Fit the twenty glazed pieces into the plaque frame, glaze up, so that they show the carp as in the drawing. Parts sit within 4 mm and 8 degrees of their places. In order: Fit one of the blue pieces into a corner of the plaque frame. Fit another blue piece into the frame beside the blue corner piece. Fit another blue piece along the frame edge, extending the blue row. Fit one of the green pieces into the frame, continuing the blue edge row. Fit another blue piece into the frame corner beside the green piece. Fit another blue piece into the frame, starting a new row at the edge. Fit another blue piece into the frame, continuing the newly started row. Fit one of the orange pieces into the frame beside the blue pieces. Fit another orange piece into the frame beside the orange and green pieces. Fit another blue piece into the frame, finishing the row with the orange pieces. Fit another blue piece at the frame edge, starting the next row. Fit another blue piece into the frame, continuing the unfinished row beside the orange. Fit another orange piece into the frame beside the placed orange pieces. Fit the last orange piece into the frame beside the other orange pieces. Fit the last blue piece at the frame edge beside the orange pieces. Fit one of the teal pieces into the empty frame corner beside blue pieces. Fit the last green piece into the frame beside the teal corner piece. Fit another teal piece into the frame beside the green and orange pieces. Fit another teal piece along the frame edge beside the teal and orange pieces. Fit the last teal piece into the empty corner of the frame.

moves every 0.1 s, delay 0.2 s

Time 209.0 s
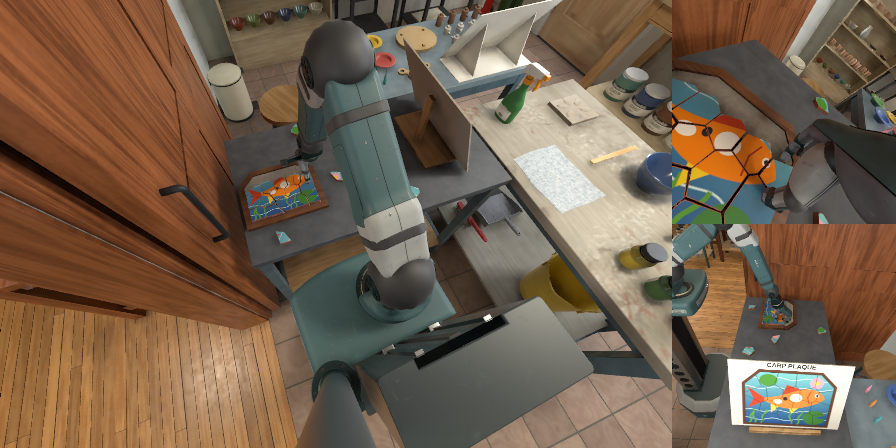C564 R471696392502597475470524592030t515515624i515576626m507544566e500561340

Rm499500504
Ri500504499m499500503
hold
Rm500500501
hold
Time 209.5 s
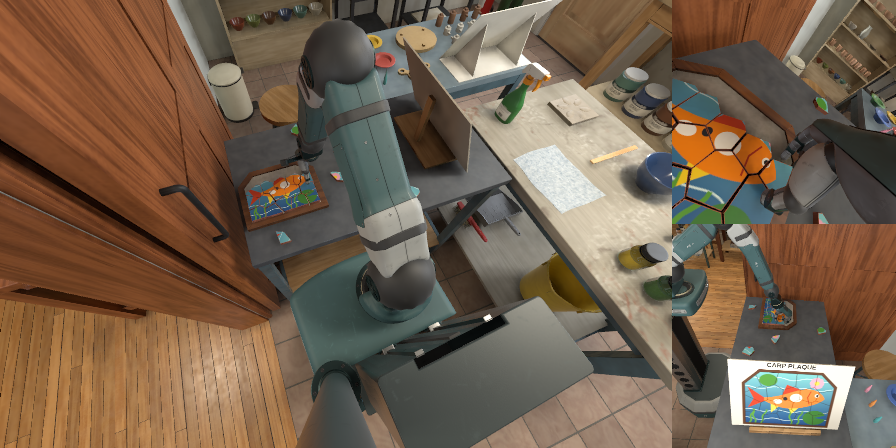C564 R471696392502597475470524592032t515514624i515579625m506543573e500561340

R500499500
R500495500e500495501
R500489500i500499501e500488501
R501483500i500498501e500483501
R501479500e500479499
R500474500e501476497
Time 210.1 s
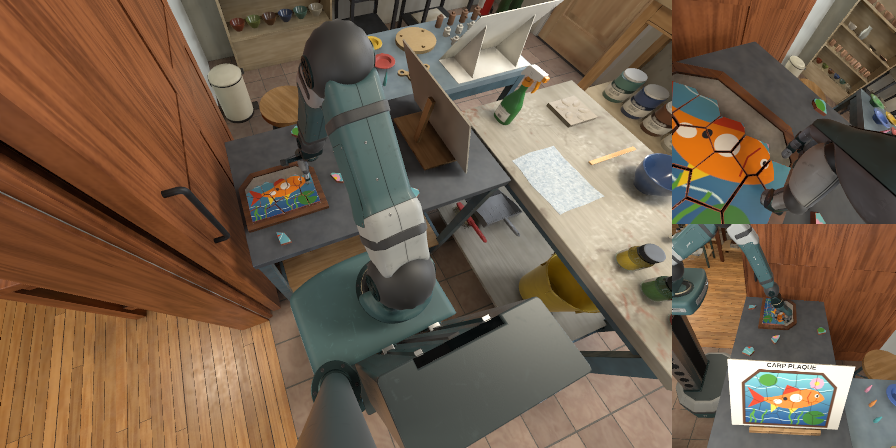C564 R471696392502597475470524592033t515514624i515582625m506543574e500561340

R500476500e501478498
R500480500e500480500
R500481500e500480501
R500480500e500479500
R500479500e500479500
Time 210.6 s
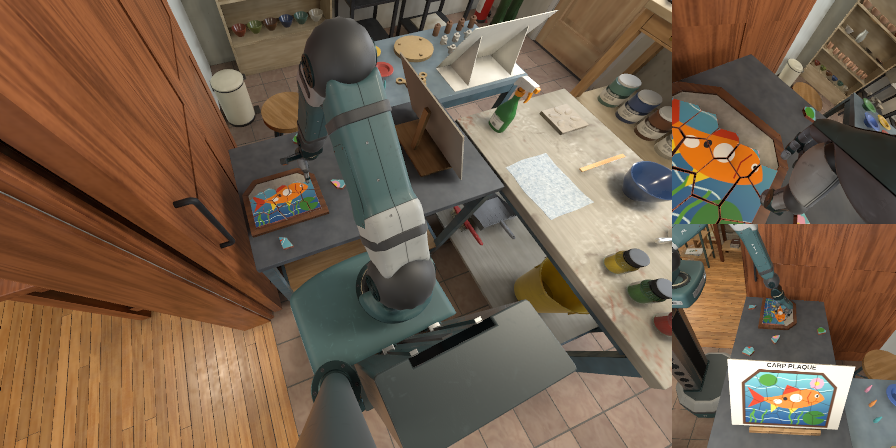C564 R471694392502597475470524592032t515514624i515580626m506543574e500560339

R500478500e500479500
R500479500e500479500
R500480500e500480500
R500480500e500480500
R500480500e500480500
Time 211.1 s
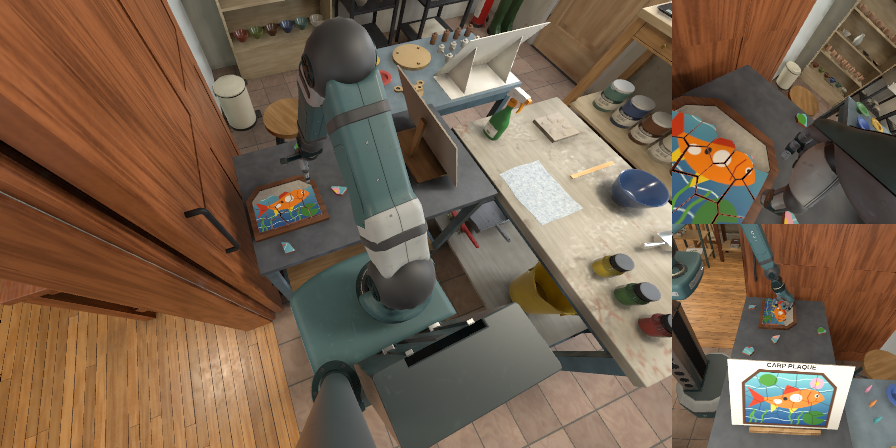C564 R471694392502597475470524592032t515514624i515580626m506543574e500560339

R500480500e500480500
R500480500e500480500
R500480500e500480501
R500481500e500480501
R500484500e499483502
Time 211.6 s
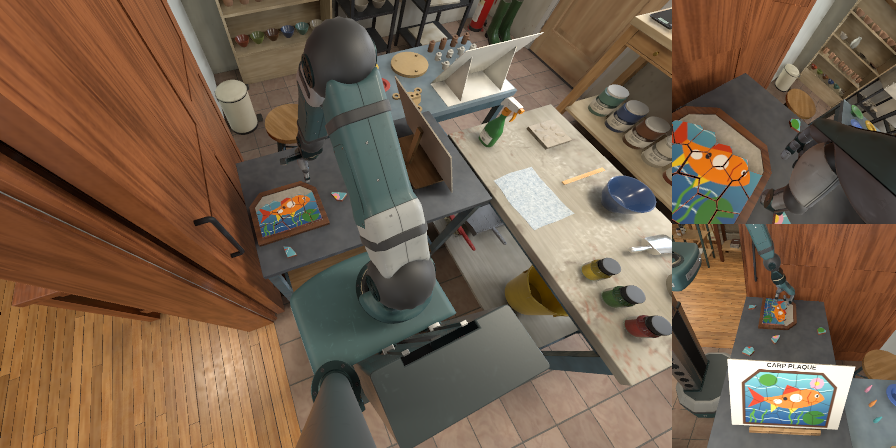C564 R471694391502597475470524592032t515514624i515580626m506543574e500560339

R501488500e499486503
R501494500
hold
hold
hold
